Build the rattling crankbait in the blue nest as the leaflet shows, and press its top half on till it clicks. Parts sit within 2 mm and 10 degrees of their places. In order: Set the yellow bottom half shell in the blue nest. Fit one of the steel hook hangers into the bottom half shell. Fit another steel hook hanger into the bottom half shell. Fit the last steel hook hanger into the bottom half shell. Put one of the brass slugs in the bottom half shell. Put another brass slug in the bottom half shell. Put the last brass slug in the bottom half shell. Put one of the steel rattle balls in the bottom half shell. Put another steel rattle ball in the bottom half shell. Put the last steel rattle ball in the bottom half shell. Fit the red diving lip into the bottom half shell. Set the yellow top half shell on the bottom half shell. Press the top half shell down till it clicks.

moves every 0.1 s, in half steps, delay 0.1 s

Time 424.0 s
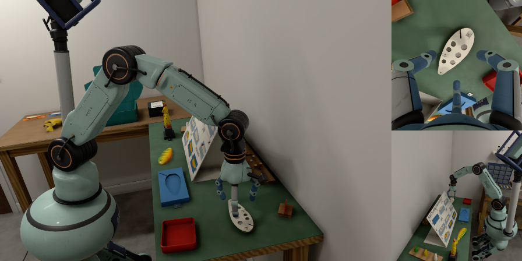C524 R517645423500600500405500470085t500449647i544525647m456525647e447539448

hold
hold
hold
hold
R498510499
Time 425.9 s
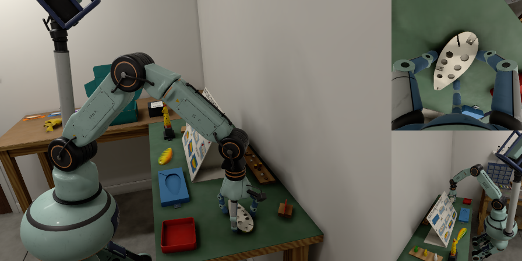C524 R517658423500600500403500474076t500454647i540523647m460523647e452544446

Rt500501499i499499499m501499499
Rt500506498i493495498m506496498
Rt500512497i486490496m513492496
Rt500516497i483488496m516490496
Ri485488496m513490497
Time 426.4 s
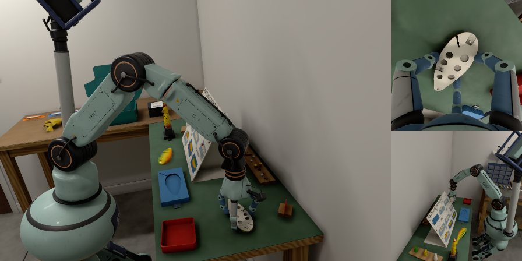C524 R517658423500600500403500474069t500456646i536523646m465521646e452544446

Rt500516497i488487497m509491498
Rt500515497i489487496m507491498
Ri490486496
hold
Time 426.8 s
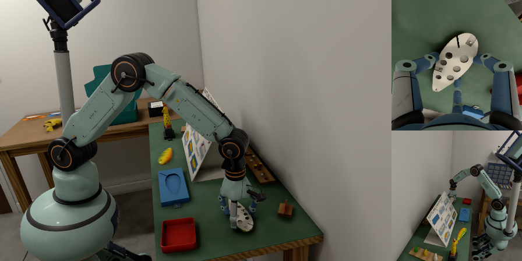C524 R517658423500600499403500474065t500456646i534522646m469520646e452544446

hold
R500492500i490485496m506490497
R500482500
R499464502500488500500
R495450506500472500500i491485496m505491498
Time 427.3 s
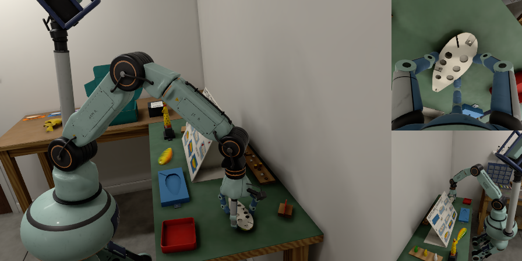C524 R517656423500600499403500474065t500455647i534521646m469519645e451543446

R476446524502448501500
R457452546502428501500
R447472557500418500500i491485497m504491499
R447490557500414500500
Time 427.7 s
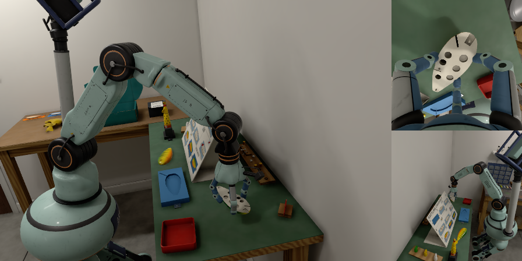C524 R512645428500600500420500440065t500454647i535520646m469519645e443535450

R449498554502412501500
R452500551502414501500i492485496m503490498
R452500551502416501500
R453500549500414500500
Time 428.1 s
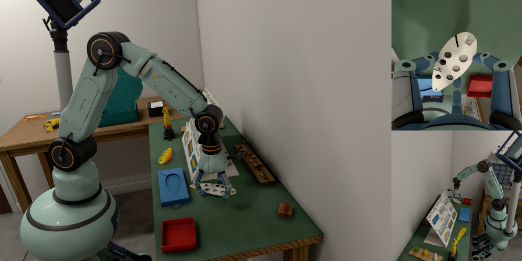C524 R500644440500600500473500404066t500454647i535520646m468519646e434528456

R456500548500414500500
R456498548501414503500
R456498548501414503500
R454500547502414501500i492486497m502490498
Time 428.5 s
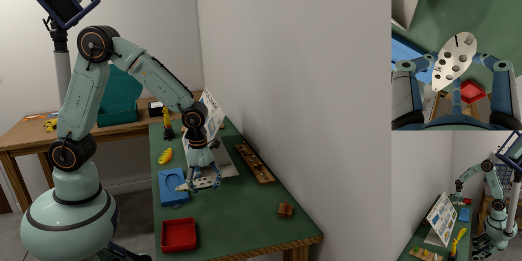C524 R490644451500600500538500408066t500454647i535520646m468518646e427523461

R453500549502414501500
R452500553500414500500
R447500557500414500500
R444500560502414501500
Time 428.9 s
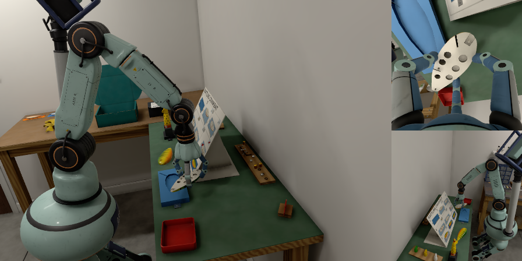C524 R480644462501600500587499450066t500453647i535520646m467518646e419520464

R441506561501422503500
R444514560501432503500
R461524542502454501500
R484530517502478501500
